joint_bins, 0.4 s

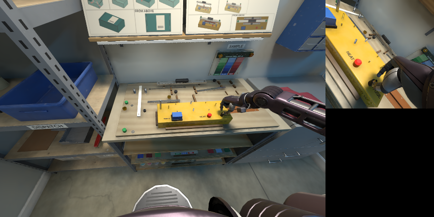R joints 102 83 -112 108 80 -44 14, 468 -349 115, 0 0 -100, 96 26 0, 8, tips 13 25 105, 13 54 106, 5 36 61, -8 34 53, -18 34 48. Torso joints 687. Base. Camera 128 -9 546, 66 -4 -75, -7 -100 0

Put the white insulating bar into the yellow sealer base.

132 129 133 129 133 119 126 25 128 128 128 128 128 128 128 128 129 128 128 129 128 128 129 128 128 128 128
